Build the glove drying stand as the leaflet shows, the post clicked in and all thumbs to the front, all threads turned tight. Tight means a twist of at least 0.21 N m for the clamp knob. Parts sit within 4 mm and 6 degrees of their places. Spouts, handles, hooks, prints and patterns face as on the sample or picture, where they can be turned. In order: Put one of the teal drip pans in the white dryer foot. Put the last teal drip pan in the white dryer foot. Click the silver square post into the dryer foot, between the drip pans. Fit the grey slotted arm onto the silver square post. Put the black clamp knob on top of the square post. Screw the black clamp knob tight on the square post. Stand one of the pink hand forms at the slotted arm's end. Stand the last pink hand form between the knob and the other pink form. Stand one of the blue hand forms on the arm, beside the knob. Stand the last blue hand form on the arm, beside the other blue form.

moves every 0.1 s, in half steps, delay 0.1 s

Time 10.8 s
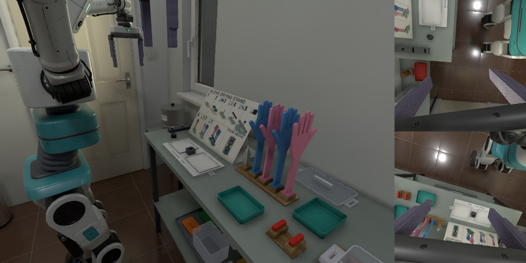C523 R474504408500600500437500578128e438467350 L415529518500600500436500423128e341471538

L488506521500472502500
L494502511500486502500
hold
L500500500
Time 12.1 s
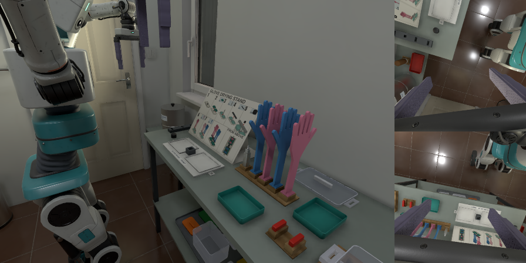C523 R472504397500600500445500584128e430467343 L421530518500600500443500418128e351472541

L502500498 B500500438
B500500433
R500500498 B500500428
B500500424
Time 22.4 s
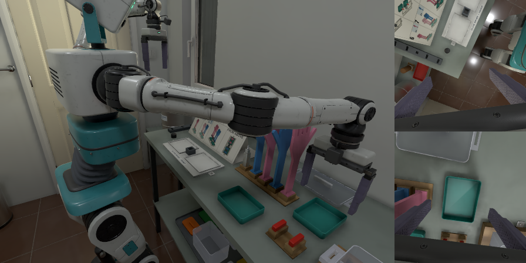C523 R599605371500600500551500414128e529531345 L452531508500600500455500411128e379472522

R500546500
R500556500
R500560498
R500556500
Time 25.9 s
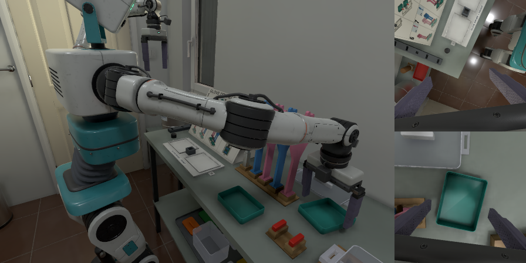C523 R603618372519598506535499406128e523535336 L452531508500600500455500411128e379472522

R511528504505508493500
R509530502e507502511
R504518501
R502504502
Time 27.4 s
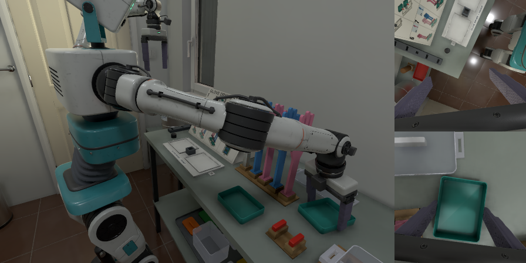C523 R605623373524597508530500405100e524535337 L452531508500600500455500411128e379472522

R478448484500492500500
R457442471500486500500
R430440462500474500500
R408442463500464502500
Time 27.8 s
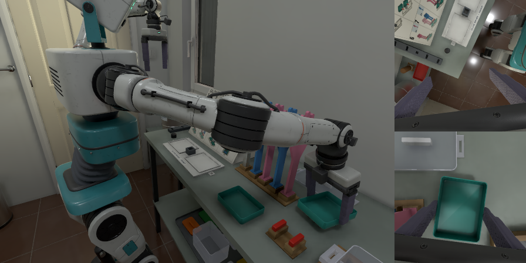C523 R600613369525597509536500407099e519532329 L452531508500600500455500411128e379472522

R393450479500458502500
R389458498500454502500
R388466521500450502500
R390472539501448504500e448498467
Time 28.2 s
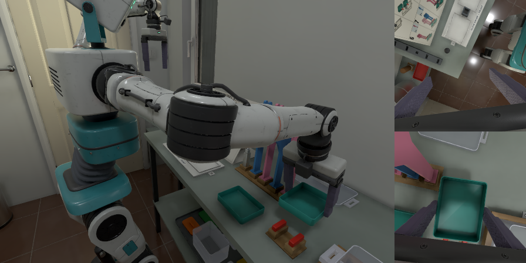C523 R575601365521596517566499424099e498525311 L452531508500600500455500411128e379472522

R396480556501448504500
R401484571500450502500
R406488582498454502500
R411492589500456502500
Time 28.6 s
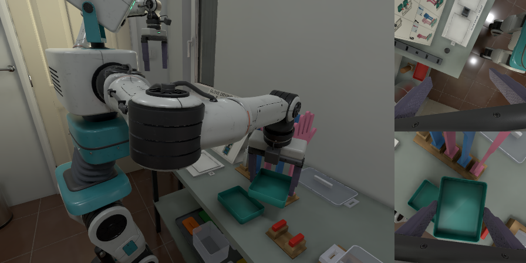C523 R555597375514597522587499451099e493525308 L452530508500600500455500411128e379472522

R417496596500456502500
R422496599500458502500
R426498602500462502500
R429500604500464502500
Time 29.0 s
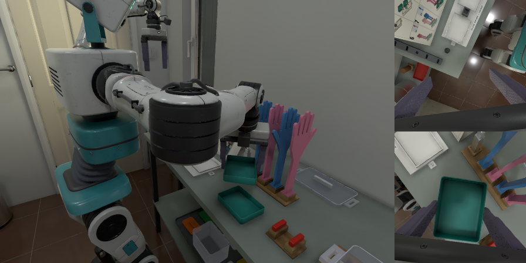C523 R537595396506597524598499481099e500526312 L452530508500600500455500411128e379472522

R434500607502466502500
R436502608502468502500
R438504610500470502500e581514599 Le502500500
R440506610500470500500
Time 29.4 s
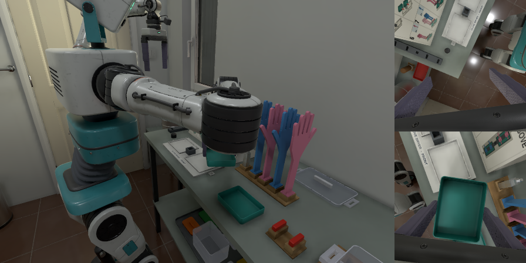C523 R522596419498597525600500507099e517530327 L452530508500600500455500411128e379472522

R443506611502472500500
R441508611502474502500
R443508611502476500500
R445510611502478500500e524510634
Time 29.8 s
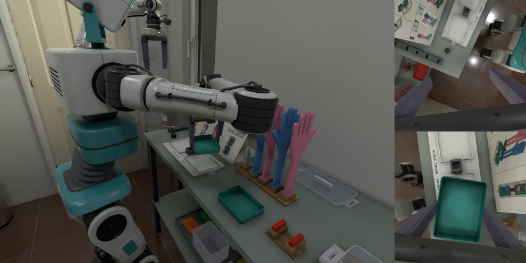C523 R507597447492597523595500531099e534534362 L452530508500600500455500411128e379472522

R445514613502478500500e511506633
R445518613502480502500
R444524609502484502500
R445532602502486500500
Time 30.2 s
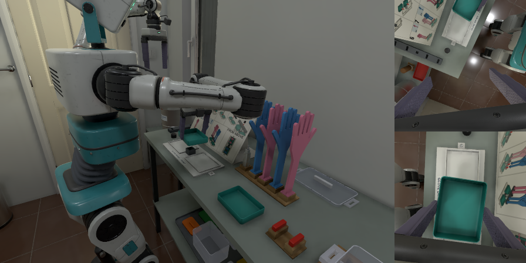C523 R496600468489597522590500544099e535536385 L452531508500600500455500411128e379472522

R454542586502490500500
R463548565502494500500
R480548537
R491540514
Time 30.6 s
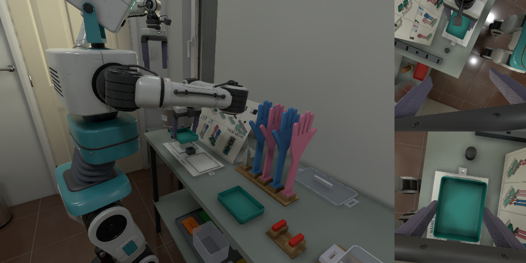C523 R485610488487597521586500552099e528542408 L452531508500600500455500411128e379472522

R498524502502500502500
hold
hold
hold
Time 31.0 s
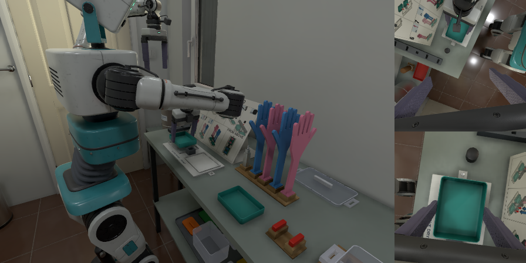C523 R484615489487597522586500552099e527544407 L452531508500600500455500411128e379472522

R502514500
R504528501
R504530501
R502524500
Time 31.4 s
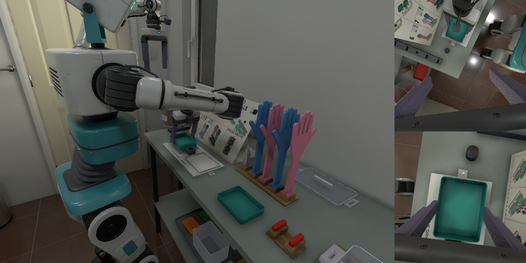C523 R485618489487597522586500552099e527546407 L452531508500600500455500411128e379472522

R500514500
R500506500
hold
hold
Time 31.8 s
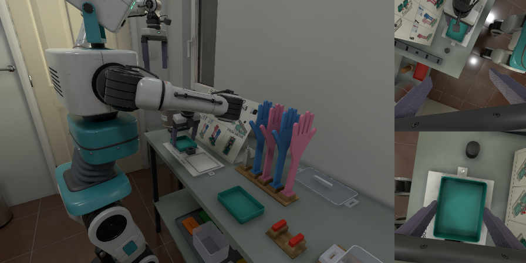C523 R485621489487597522586500552099e527547407 L452531508500600500455500411128e379472522

R500500500500500498517
hold
R500502500
hold
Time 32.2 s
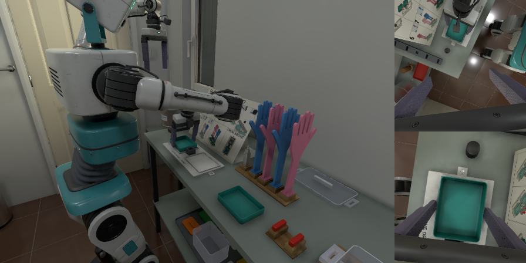C523 R485621489487597522586500552116e527547407 L452531508500600500455500411128e379472522

hold
hold
R502488498
R503470495
R506464490498500500500
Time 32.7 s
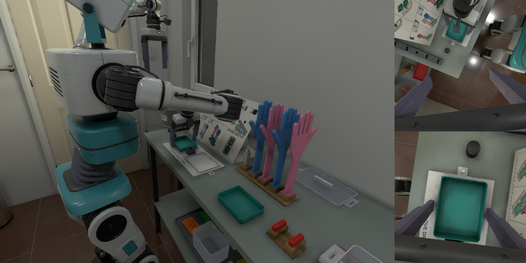C523 R485620489488597522586499552116e527547407 L452531508500600500455500411128e379472522

R509468486
R518474469496500499500
R529476446495500497500
R544478421493502495500
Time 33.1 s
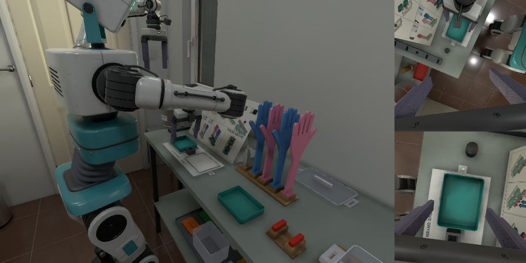C523 R488613483488597520586500552116e530542401 L452531508500600500455500411128e379472522

R554482400493502495500e527474408
R560486390493500497503e521476393
R561492388491500498500e513480391
R563496388491500496500e503480393
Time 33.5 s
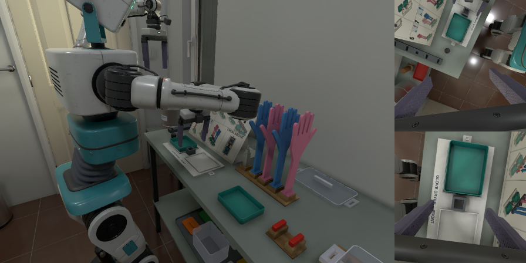C523 R499609465491598516586499551116e534538385 L452530508500600500455500411128e379472522

R563502386490500494500
R563506386489500494500
R563510386486500493500
R560514384484500493504
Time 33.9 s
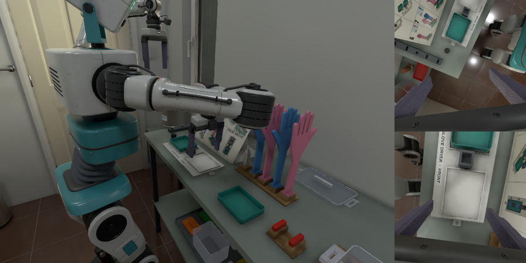C523 R513609440495599510586499551119e533535360 L452531508500600500455500411128e379472522

R560518384484500491500
R560520382481500488503
R558520381477502487500
R552518384477502487500
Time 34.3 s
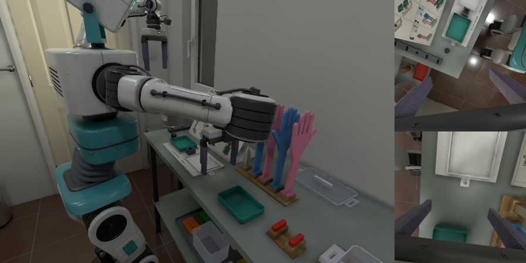C523 R526613414502600498586499551126e526533341 L452530508500600500455500411128e379472522

R548514391477502487500
R539510409479502488500
R526506435484500491500
R516502462489500494500
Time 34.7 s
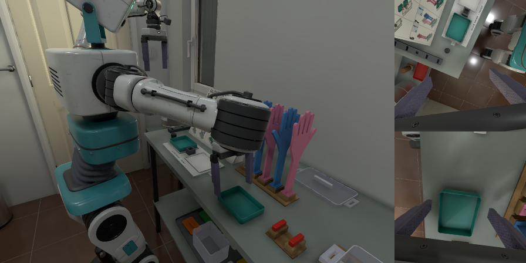C523 R537616389511597481587500550126e519532329 L452530508500600500455500411128e379472522

R507500484
hold
hold
R504516499
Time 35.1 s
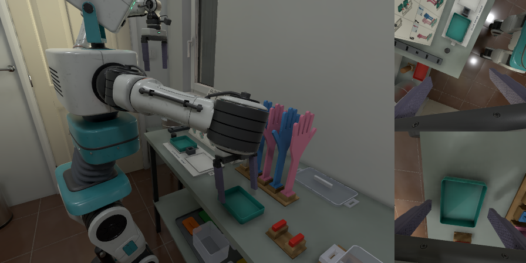C523 R538616385513596477587500549126e518532329 L452531508500600500455500411128e379472522

R507532496
R505536493
R503530493502498500500
R503516495
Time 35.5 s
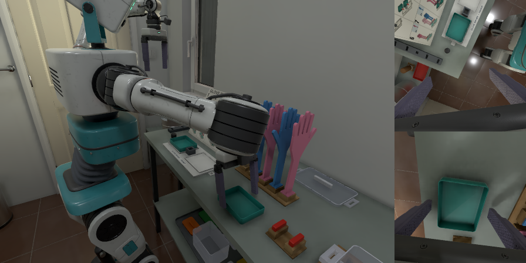C523 R539621385513596477587500549126e519533329 L452531508500600500455500411128e379472522

R502504500
hold
R500500500500500500470
R500500500
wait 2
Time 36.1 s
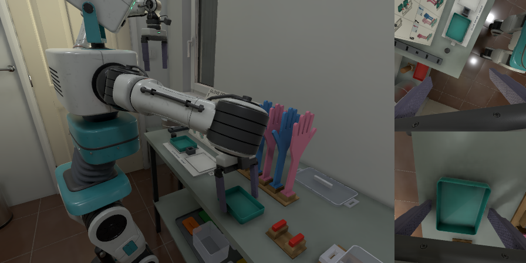C523 R540624384513597478587500550126e519533329 L452531508500600500455500411128e379472522

hold
hold
hold
hold
R498486500
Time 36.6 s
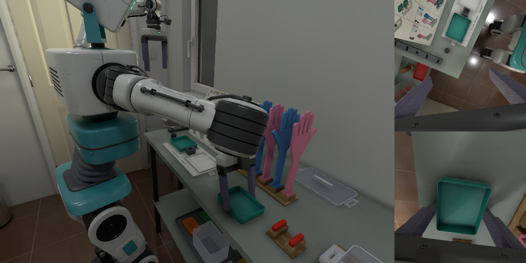C523 R540624384513597478587500550099e519533329 L452531508500600500455500411128e379472522

R497474505
R488472521
R477476542e525494531
R461472572e540502559
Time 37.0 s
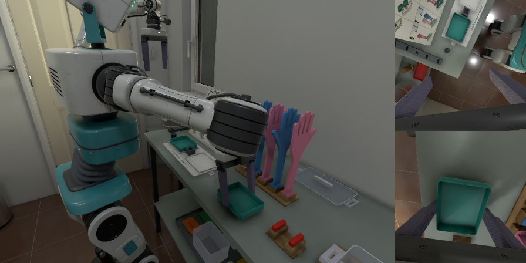C523 R538619387513597478587500550099e521532332 L452530508500600500455500411128e379472522

R449468595e551504583
R441472605
R445474611500498500500
R448484616
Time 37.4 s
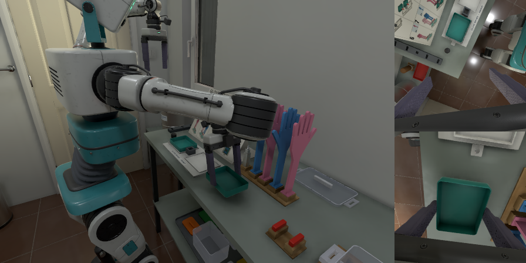C523 R527612408514596477586500550099e532534354 L452531508500600500455500411128e379472522

R451494620
R453502619
R452506615
R457506600
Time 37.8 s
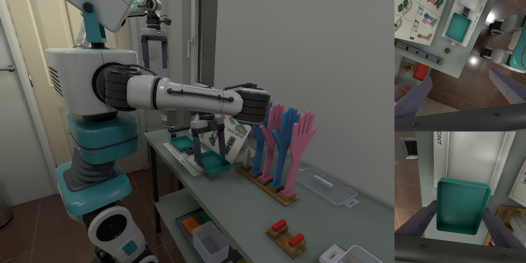C523 R516611434513596477586500551099e534538384 L452531508500600500455500411128e379472522

R464506580e486504585
R478510550
R490514527
R496510511
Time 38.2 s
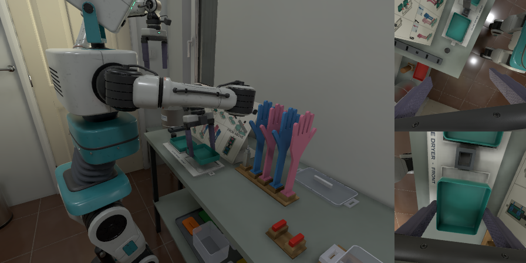C523 R509613448514596477586500551099e532539396 L452531508500600500455500411128e379472522

hold
hold
hold
R499516496500498500500
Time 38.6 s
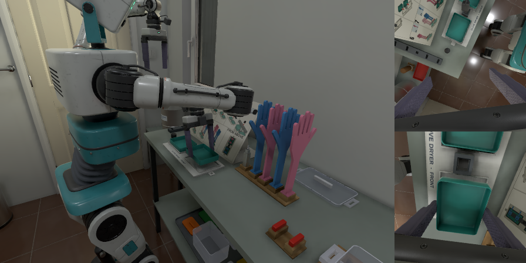C523 R509614450513597478586500551099e532539397 L452530508500600500455500411128e379472522

R499530496
R499534496498498500500
R502528498
R500516500
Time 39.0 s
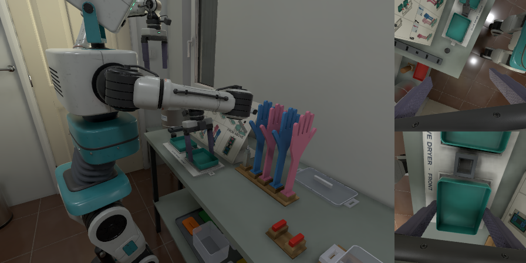C523 R509620449514596477585500552099e531542397 L452531508500600500455500411128e379472522

hold
hold
R500500500500500500517
hold
hold
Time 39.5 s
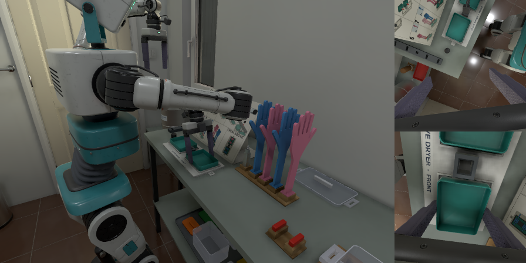C523 R509621449514596477585500552099e531543398 L452531508500600500455500411128e379472522

hold
hold
hold
R500498500
R499482504
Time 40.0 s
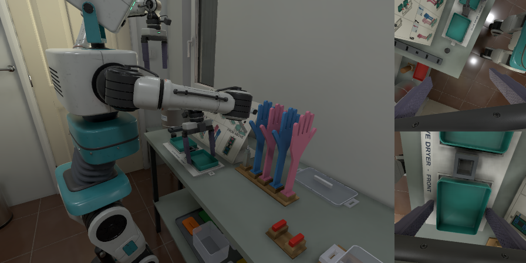C523 R509621449514596477585500552117e531543398 L452531508500600500455500411128e379472522

R497466507500500500497
R497464507
R507468505
R533468499
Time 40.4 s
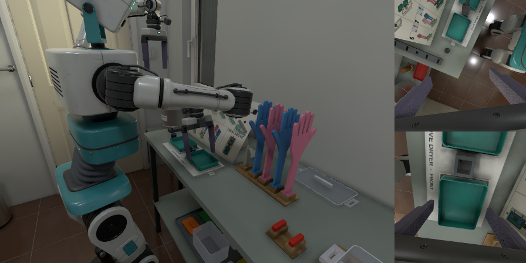C523 R508615450514596477585500552117e531540398 L452531508500600500455500411128e379472522

R559464491500500502474
R585454487
R599446484500500500464
R605440483
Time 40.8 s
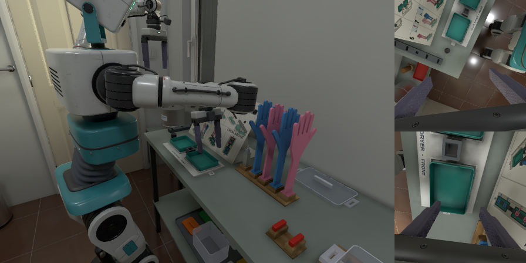C523 R523605448513597478585500552077e534533390 L452531508500600500455500411128e379472522

R604440481500502500476
R602452479
R594464479
R574478484
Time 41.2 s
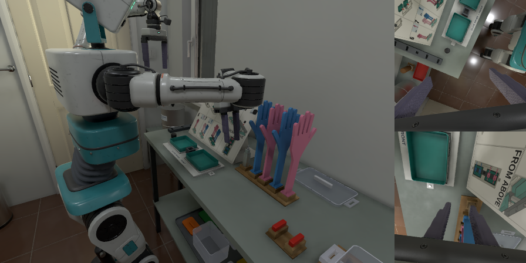C523 R546594444512597478586501551042e535528383 L452531508500600500455500411128e379472522

R549488491
R524496497
R508498498
hold
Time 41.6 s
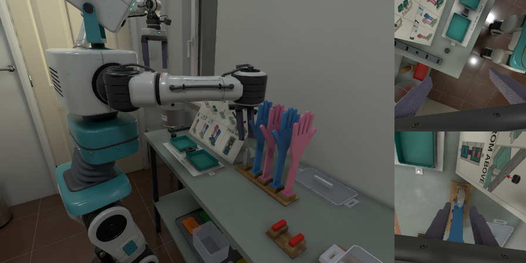C523 R555591442512597478586501551042e535527383 L452531508500600500455500411128e379472522

hold
R500516498
R503532495
R506546490500500498500
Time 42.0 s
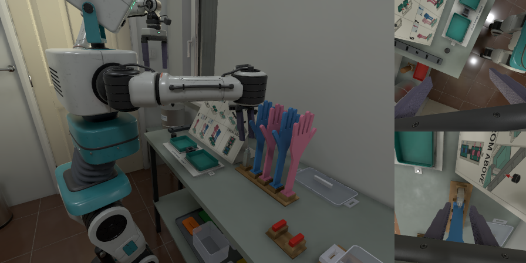C523 R555592442513597478586500551042e535527383 L452530508500600500455500411128e379472522

R506552489
R504544489
R505530493
R502514498
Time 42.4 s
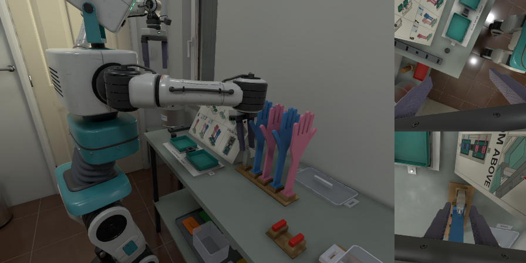C523 R556603440514596477586500551042e535532381 L452531508500600500455500411128e379472522

hold
R500500500
R500500500500500500460
R500500500500500500460
R500500500500500500460
hold
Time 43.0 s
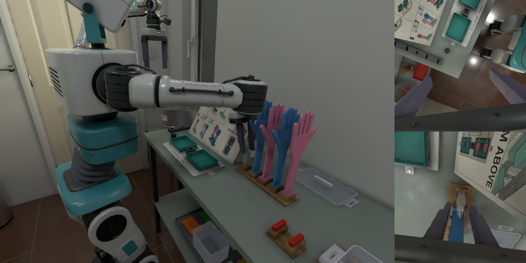C523 R556604439514597478586500551042e535532381 L452531508500600500455500411128e379472522

R500500500500500500460
hold
hold
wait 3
R500482500
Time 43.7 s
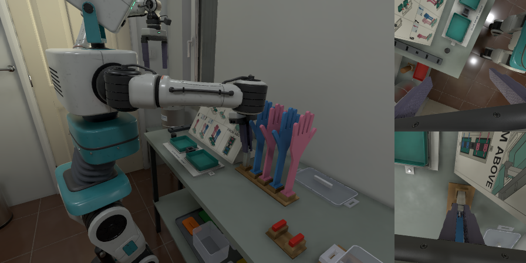C523 R556604439514597478586500551013e535532381 L452531508500600500455500411128e379472522

R500466500
R498464500500496500500
R492470502500490500500
R473472508500478500500
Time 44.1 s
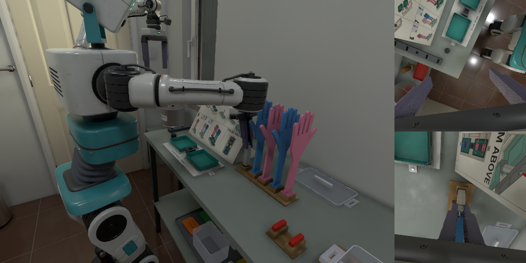C523 R556598439514597478585500553013e535530380 L452531508500600500455500411128e379472522

R452470515500464500500
R431466519500452500500
R415466525500444500500e499480506
R411470532498440500500e499476515
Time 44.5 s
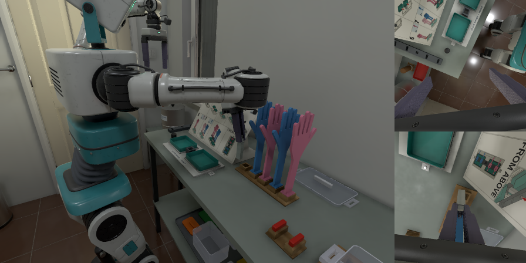C523 R544592443521596484565499576013e535526379 L452530508500600500455500411128e379472522

R412476536498438502500
R415484539498438502500
R417490543500438502500
R418498547500438500500
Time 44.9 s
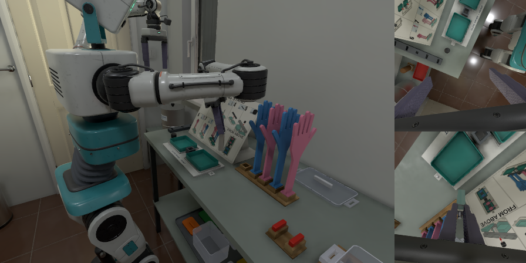C523 R525587451526596494522500597013e535523386 L452530508500600500455500411128e379472522

R417504551500438500500
R415510552500440502500
R419516549500442502500
R429518540500448500500
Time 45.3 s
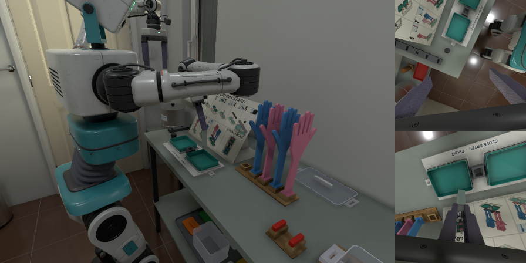C523 R506588462526596507476500597013e532524398 L452531508500600500455500411128e379472522

R441518531500458500500
R464516520500472502500
R484514510500484502500
R496510501
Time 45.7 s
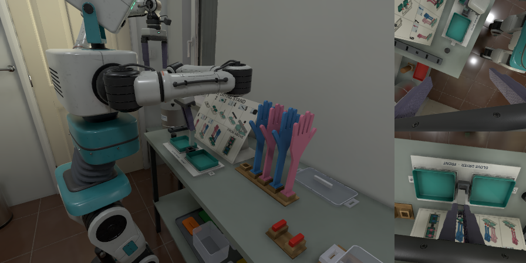C523 R496592468523596513451500587013e531526403 L452531508500600500455500411128e379472522

hold
hold
R500498502
R500500502
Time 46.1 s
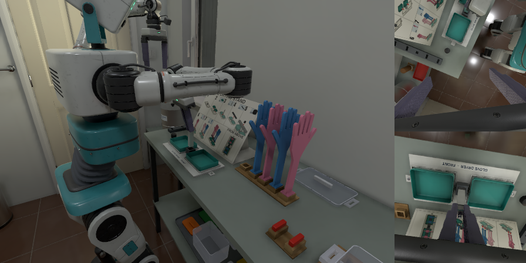C523 R495593468522597514449500586013e531526403 L452531508500600500455500411128e379472522

R500512502
R500528502
R500534502
R500536500
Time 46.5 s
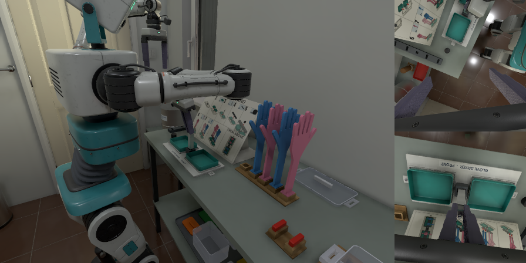C523 R495597469522597513449500586013e531528404 L452531508500600500455500411128e379472522

R500538500
R500534500
R500530500
R500530500
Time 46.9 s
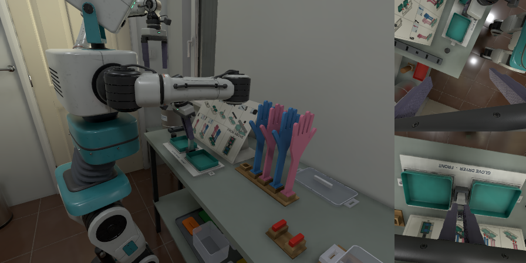C523 R495604468523596514449500586014e531532404 L452530508500600500455500411128e379472522

hold
R500532500
hold
hold
